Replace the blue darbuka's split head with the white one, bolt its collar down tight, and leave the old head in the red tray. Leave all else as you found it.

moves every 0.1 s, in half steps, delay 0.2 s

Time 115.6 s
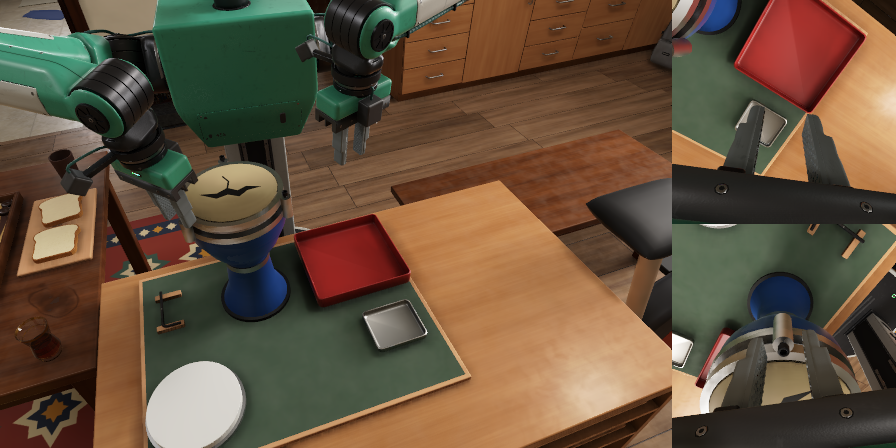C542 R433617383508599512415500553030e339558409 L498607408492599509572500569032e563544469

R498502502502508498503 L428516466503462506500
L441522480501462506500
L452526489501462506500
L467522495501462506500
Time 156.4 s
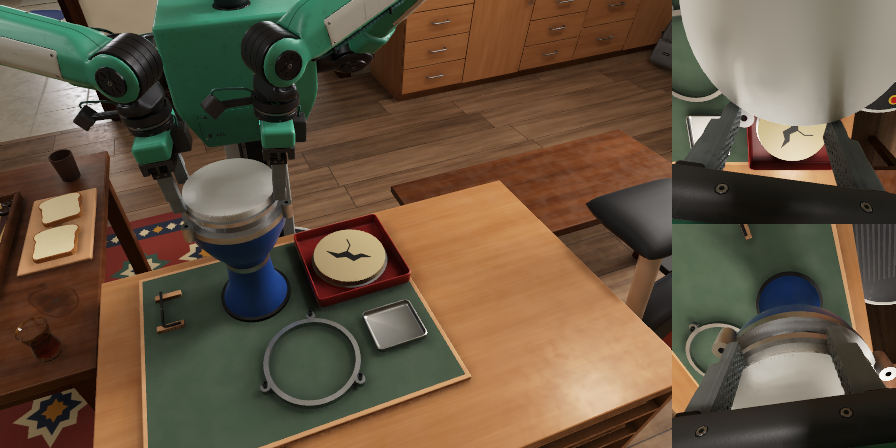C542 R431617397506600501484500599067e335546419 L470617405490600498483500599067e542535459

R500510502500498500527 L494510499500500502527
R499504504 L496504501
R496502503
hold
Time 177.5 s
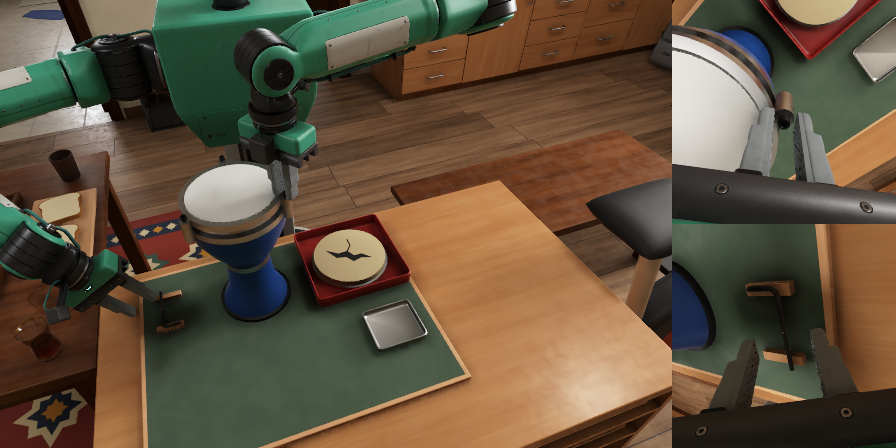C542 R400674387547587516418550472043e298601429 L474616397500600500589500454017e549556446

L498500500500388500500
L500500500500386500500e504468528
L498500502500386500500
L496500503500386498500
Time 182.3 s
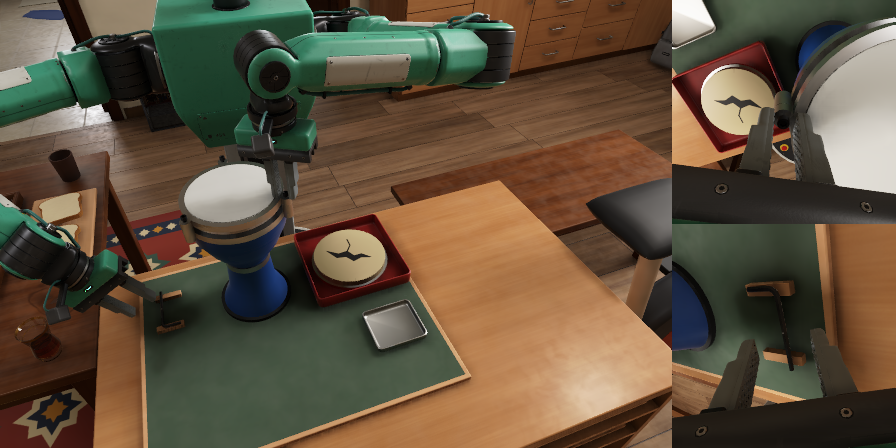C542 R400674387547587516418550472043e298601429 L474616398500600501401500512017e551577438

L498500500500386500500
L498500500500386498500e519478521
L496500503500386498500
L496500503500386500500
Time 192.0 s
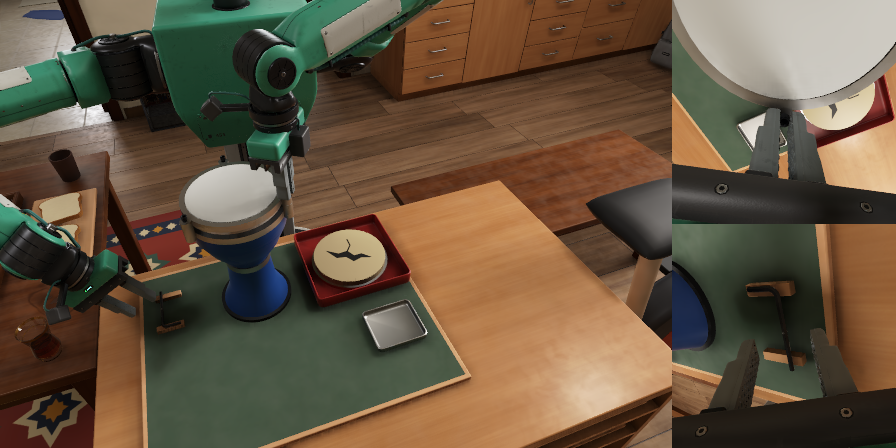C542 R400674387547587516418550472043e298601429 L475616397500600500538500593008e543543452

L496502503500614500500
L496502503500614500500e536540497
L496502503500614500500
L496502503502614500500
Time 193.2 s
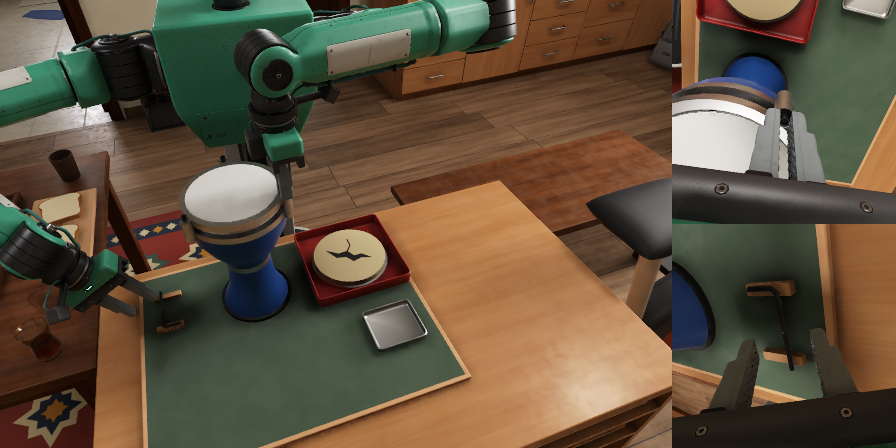C542 R400674387547587516418550472043e298601429 L474616397500600500536500407008e551565443

L498502502502614500500
L498502502502612500500e523532503
L496502503500612500500
L496502503500614500500
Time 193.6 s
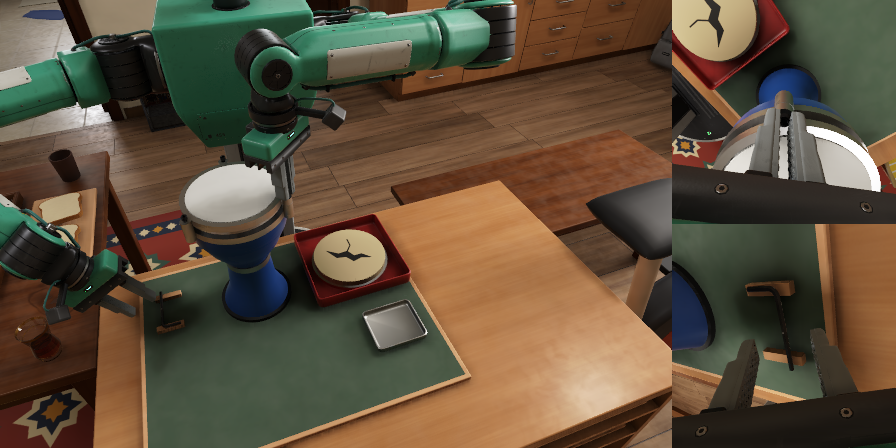C542 R399674387547587516418550472043e298601429 L474616397500600500445500416008e552571441

L496502503500614500500e521528505
L496502501500614500500
L496502501500612500500
L496502501500598500500
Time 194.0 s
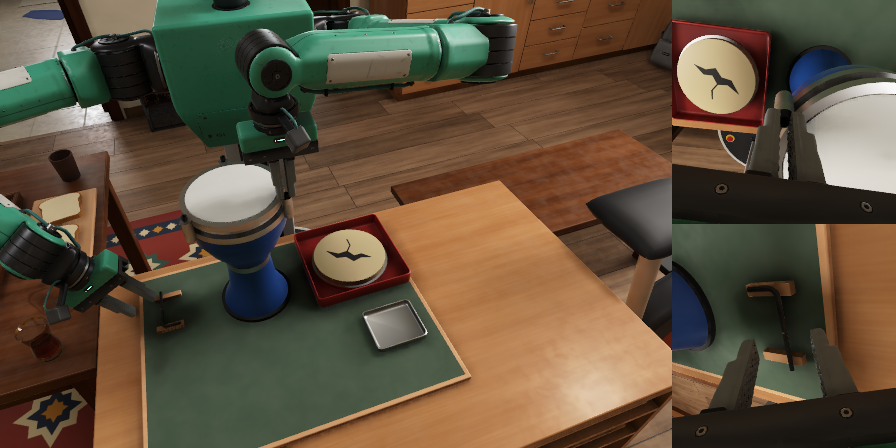C542 R400674387547587516418550472043e298601429 L475616397500600500401500483008e552575439

L496502501500572500510e520514509
L496502501500518500500
L496502503500462500500
L498500502500418500500
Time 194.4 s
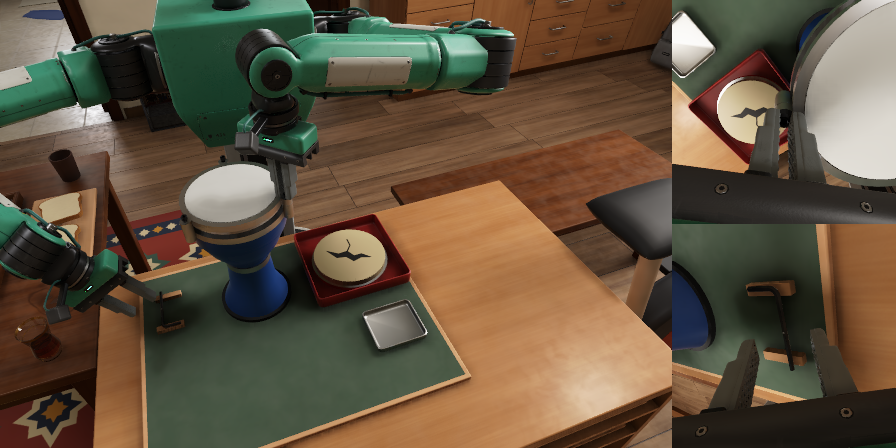C542 R400674387547587516418550472043e298601429 L475616397500600500414500550017e552579438

L498500502500396500500
L496500501500388500500
L496500501500388500500e519480520
L498500500500386500500
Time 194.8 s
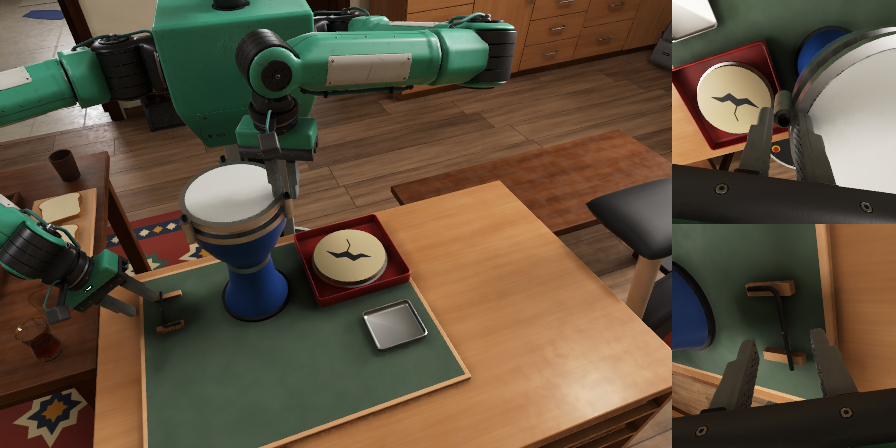C542 R400674387547587516418550472043e298601429 L475616397500600500400500504018e552577439

L498500500500386500500
L498502502500386500500e519480521
L496502503500386500500
L496498501500386500500
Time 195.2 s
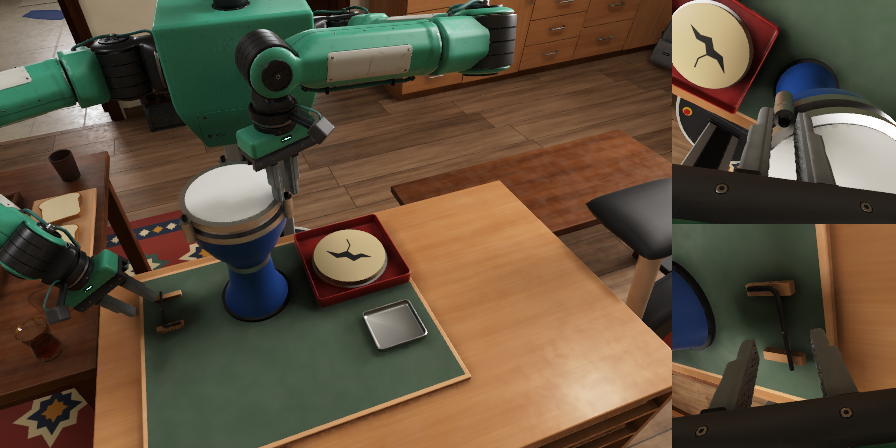C542 R399674387547587516418550472043e298601429 L475616397500600500422500437018e552572440

L496500501500388500500
L498500500500388500500e518476524
L498500502500386500500
L496500503500386500500
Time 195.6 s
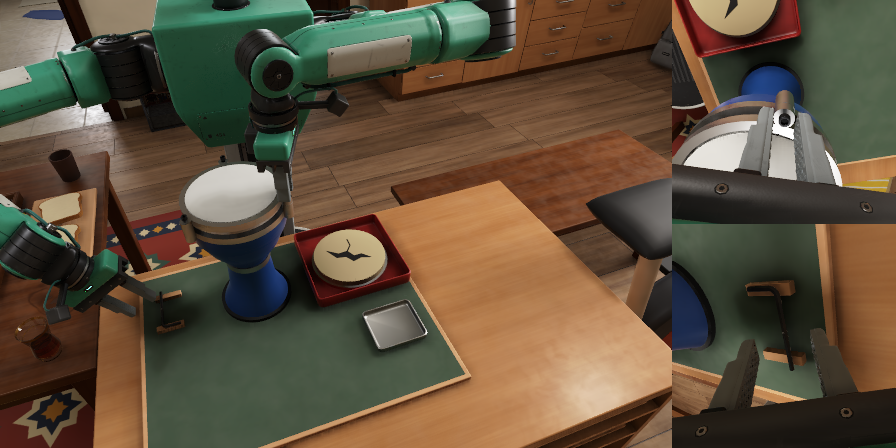C542 R400674387547587516418550472043e298601429 L474616397500600500504500400018e551566442

L496502501500386498500
L498500500500386498500e512472525
L498500500500386500500
L496500503500388500500
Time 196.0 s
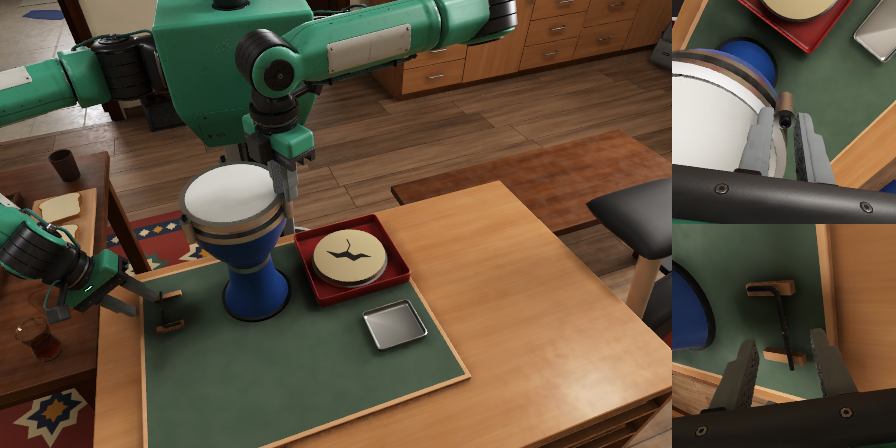C542 R400674387547587516418550472043e298601429 L474616398499600500570500428018e550560444

L496500503500388500500e508470525
L496500501500386500500
L498500500500386498500
L498500500500386498500
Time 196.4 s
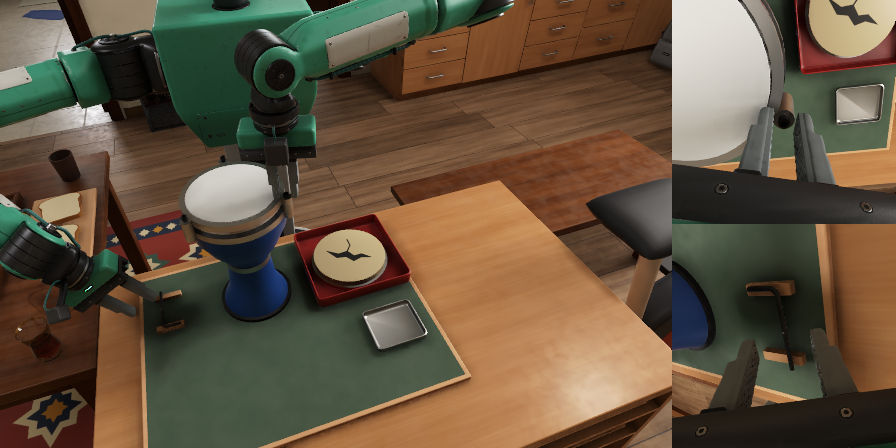C542 R400674387547587516418550472043e298601429 L474616397500600500599500513018e548553448

L498500500500386500500e502466528
L498500500500388500500
L498500502500390500500
L498500502500406498500
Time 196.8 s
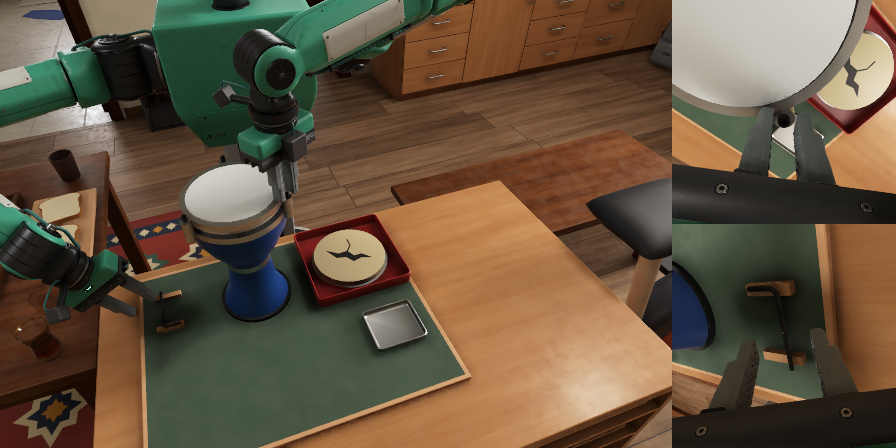C542 R400674387547587516418550472043e298601429 L474616397500600500557500582018e544545451

L496500501500428498500
L496500501500460500500
L498500500500486500500
hold
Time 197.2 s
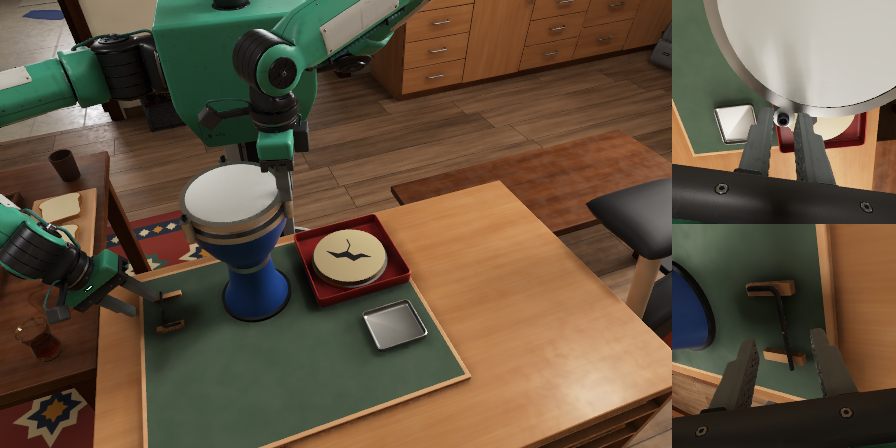C542 R400674387547587516418550472043e298601429 L474616397500600500492500600018e540538454

hold
L496502503500536500482
L496502503500572500500
L496502501500596500500
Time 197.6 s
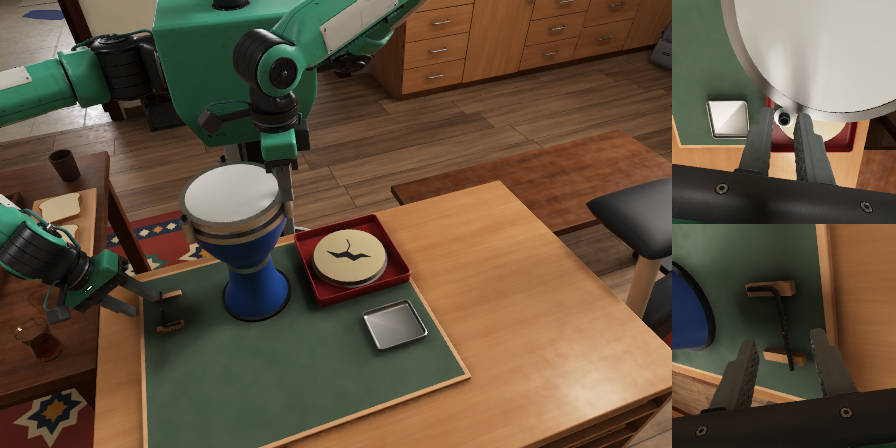C542 R400674387547587516418550472043e298601429 L475616397500600500486500599018e539538454

L496502501500608500500e544542494
L496502501500614502500
L496502501500614502500
L496502503500614500500
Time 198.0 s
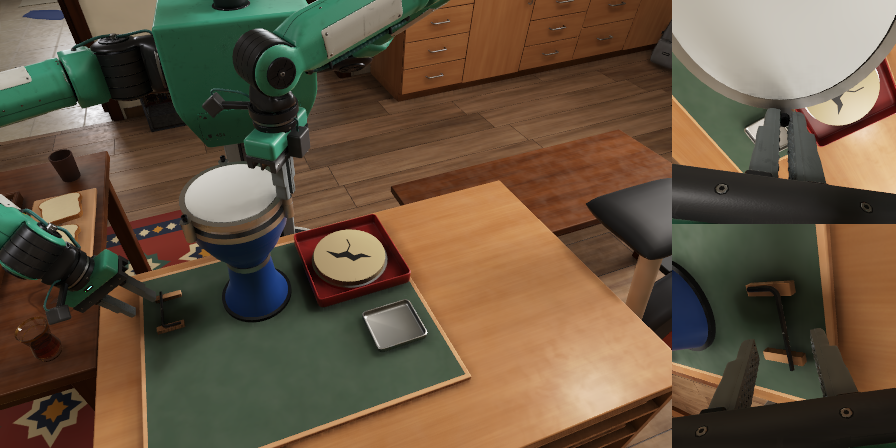C542 R400674387547587516418550472043e298601429 L475616397500600500538500593008e543544451

L496502503500614500500e536540495
L496502503500614500500
L496502503500612500500
L496502503500612502500e532540497
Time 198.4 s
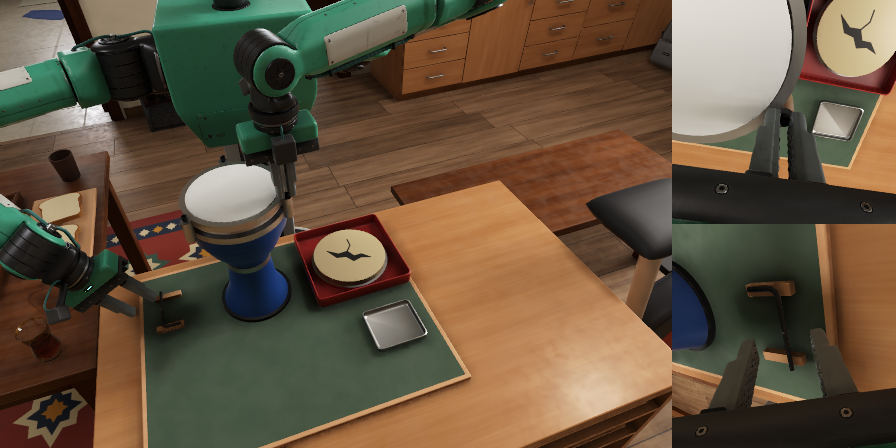C542 R400674387547587516418550472043e298601429 L475616397500600500594500534008e547552448

L496502503500614502500
L496502503500614500500
L496502503500614500500
L496502503502614500500e526536500
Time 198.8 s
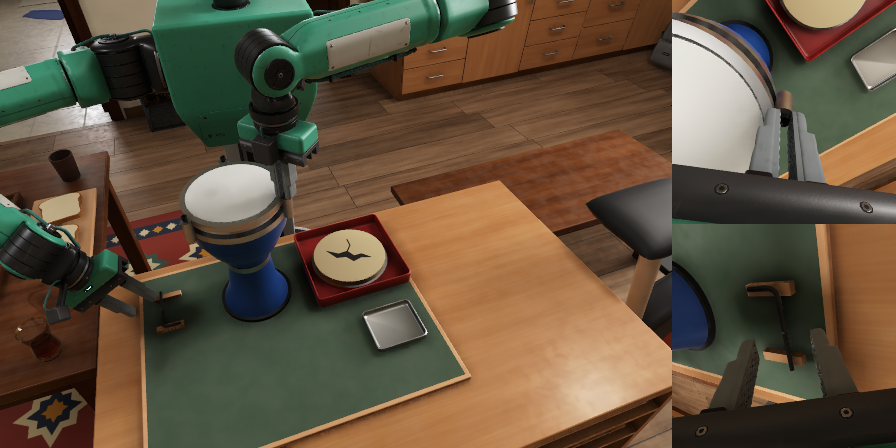C542 R400674387547587516418550472043e298600429 L475616397500600500583500445008e550559445

L496502503502614500500
L496502503500612500500
L496502503500612502500e525534503
L496502503502614502500
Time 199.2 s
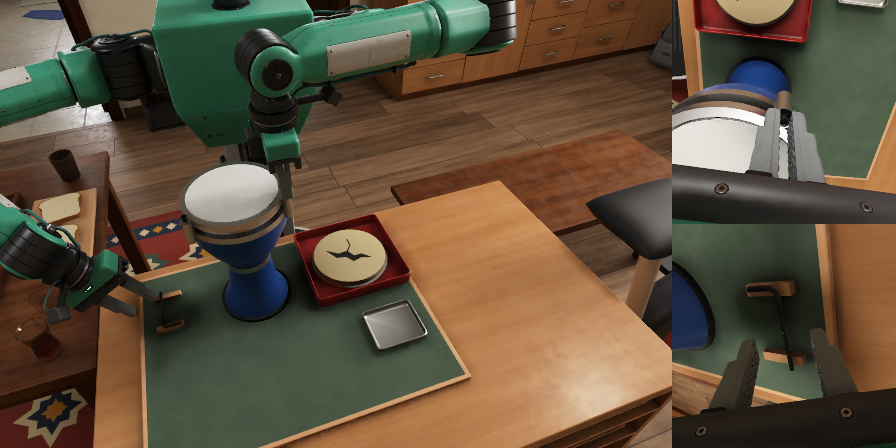C542 R400674387547587516418550472043e298600429 L475616397500600500515500401008e551565442

L496502503502614500500
L496502501500614500500
L496502501500614500500e523530505
L496502501500614500500
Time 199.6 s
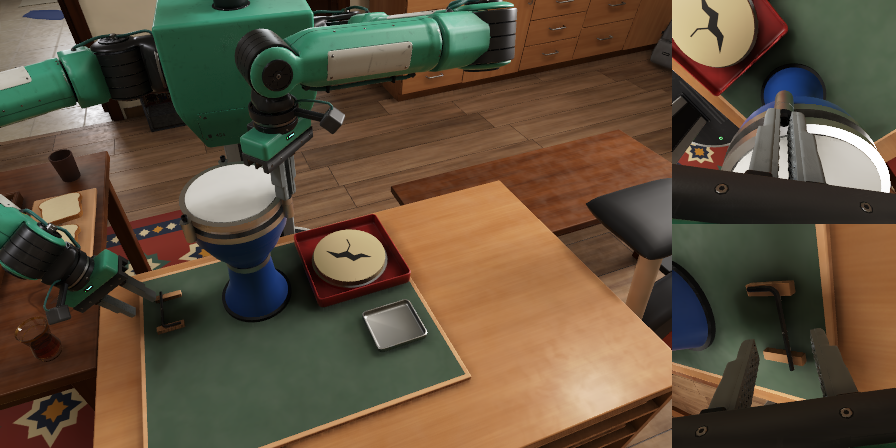C542 R400674387547587516418550472043e298601429 L475616397500600500438500422008e552571440

L496504501500612500500
L496504501500604500500e521524507
L496502501500588500510
L496502501500552500509
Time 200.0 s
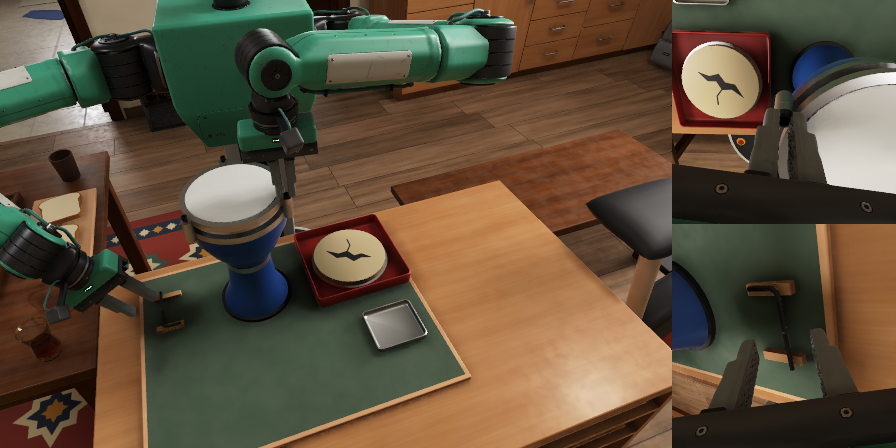C542 R400674387547587516418550472043e298601429 L475616397500600500400500493008e552577439

L496502501500520500500
hold
L496500503500496500500
L498500502500472500500
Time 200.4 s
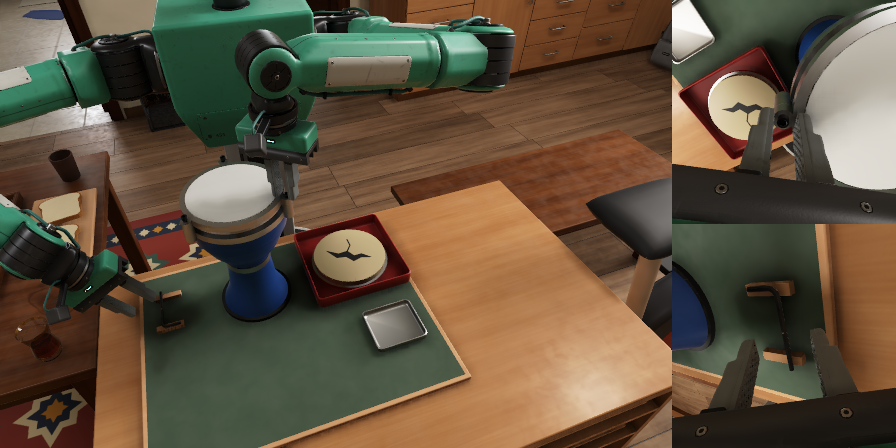C542 R399674387547587516418550472043e298601429 L474616397500600500406500534017e552578438

L498498502500446500500
L498496500500420500500
L496496501500402498500
L496496501500394498500e519478520
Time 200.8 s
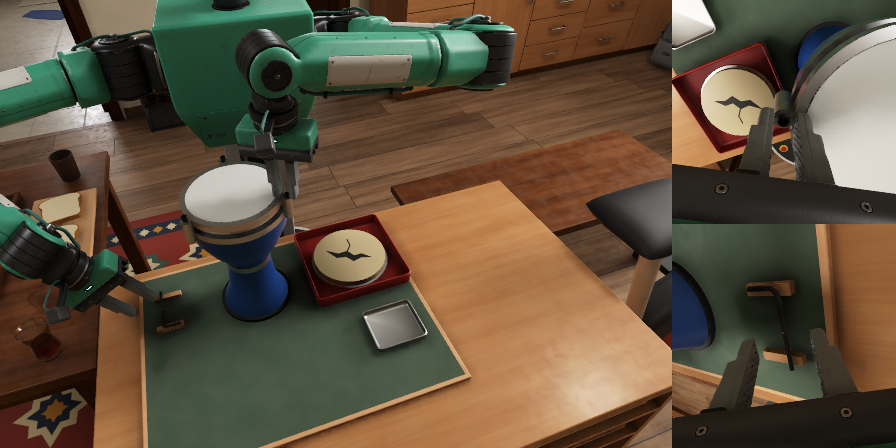C542 R400674387547587516418550472043e298601429 L475616397500600500401500515017e552578438

L496496503500394500500
L498496502500394500500
L498498500500392500500e519480521
L496498501500392500500
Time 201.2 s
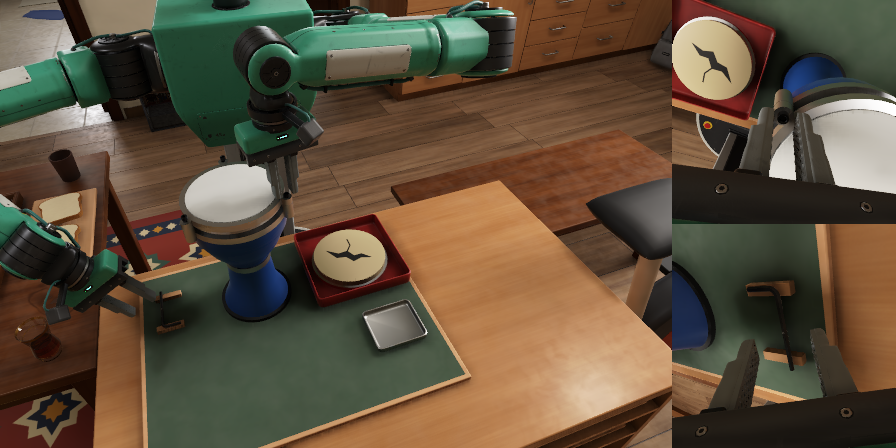C542 R399674387548587516418550472043e298600429 L474615397500600500417500445017e551572440

L496496501500392500500
L498496502500392500500
L498496500500392498500e516474524
L498498502500394498500
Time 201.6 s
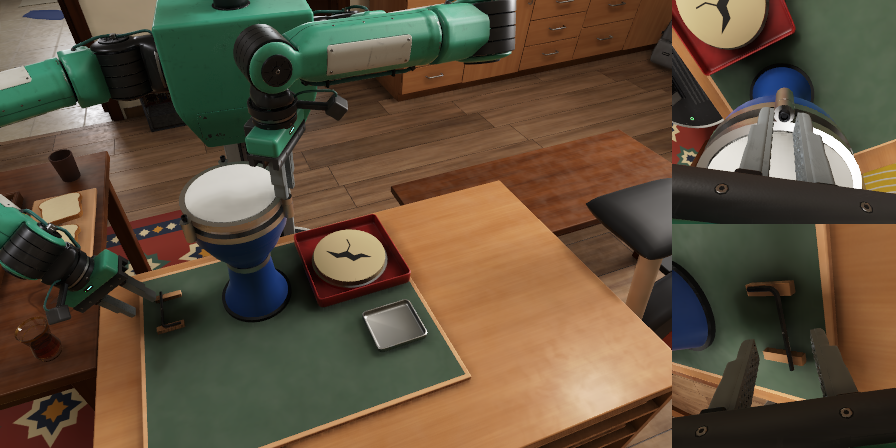C542 R400674387547587516418550472043e298600429 L474615397500600501471500404017e551567442

L492496499500398500505
L479498495500420500500
L462500489500446500500
L437500481498458498500
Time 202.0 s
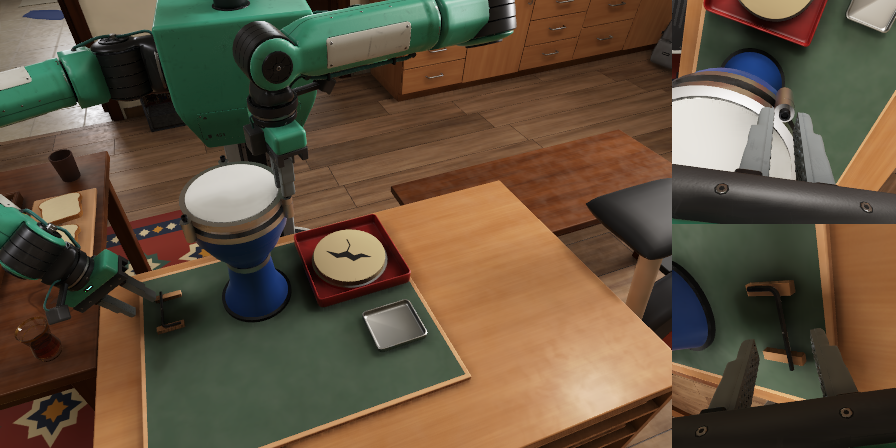C542 R400674387547587516418550472043e298601429 L475614397500600500547500412017e550561444

L415500474500462498500e446484477
L402502468500462500500e432486473
L398502466498462500500
L400502468498462500500
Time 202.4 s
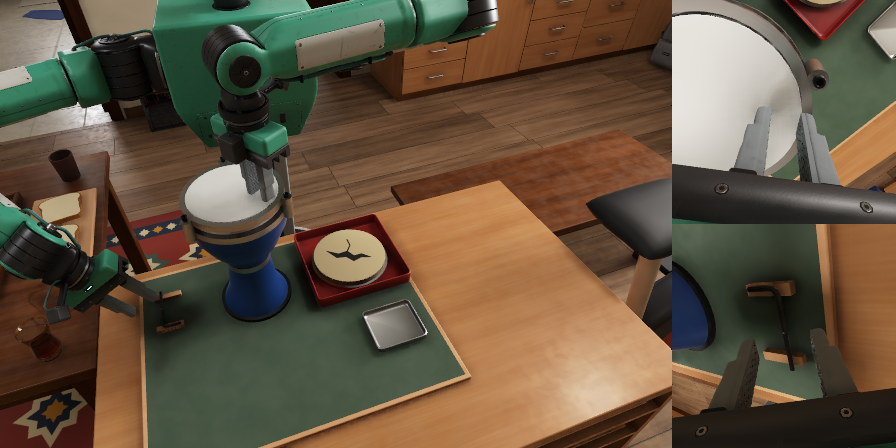C542 R400674387547587516418550472043e298601429 L463613393500600500581500441022e538557439

L409500471500462500500
L428500478500462500500
L449502485498456500500
L475502493498434500500
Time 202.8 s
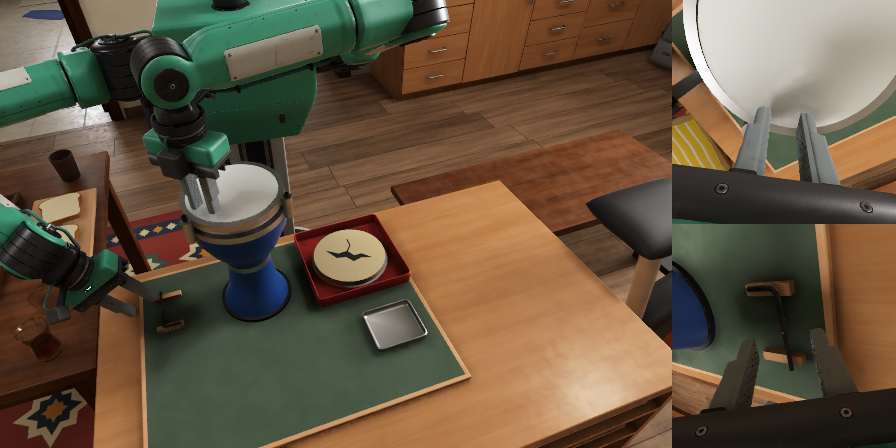C542 R399674387547587516418550472043e298601429 L444613387500600500593500462022e518556433

L492504499498408500500
L498504500500396500500
L496506501500394500500e507466521
L496504501500392500500
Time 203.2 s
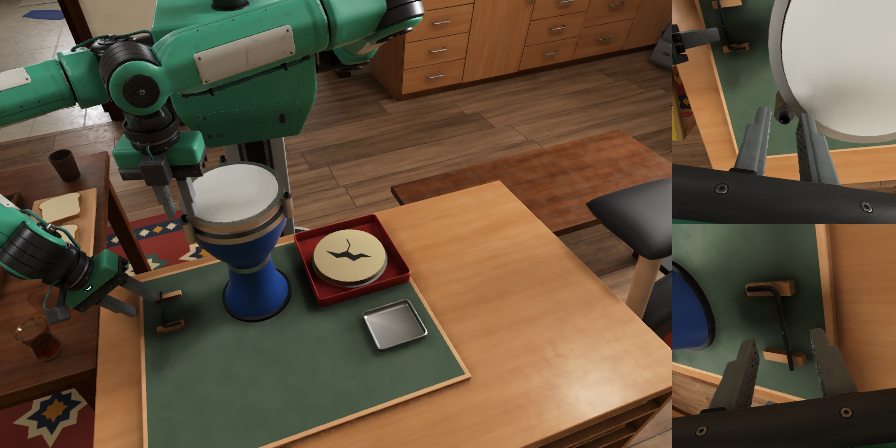C542 R400674387547587516418550472043e298601429 L436614384500600500599500513022e511553433

L496504503500392498500
L498504502500392498500
L498506500500400500500
L498504500500436500500
